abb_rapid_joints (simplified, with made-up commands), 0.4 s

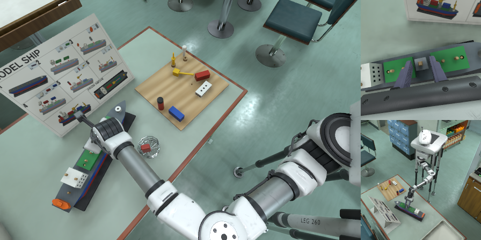R joints -61 98 96 86 101 54 -33, 914 180 981, 57 2 -82, 3 -100 0, 38. Torso joints 672. Base. Camera 556 268 1625, 13 -40 -91, -92 -38 3
MoveAbsJ [-60.6,97.6,96.4,86.2,100.5,53.8,-33.5], v10, fine, tool0;
g_MoveTo 38.1;
Set_torso [672.5];
Set_base [0.0,0.0,0.0];

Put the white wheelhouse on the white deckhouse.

MoveAbsJ [-66.6,102.1,89.9,95.5,94.1,56.6,-28.2], v300, fine, tool0;
g_MoveTo 60.2;
Set_base [0.2,0.0,0.0];
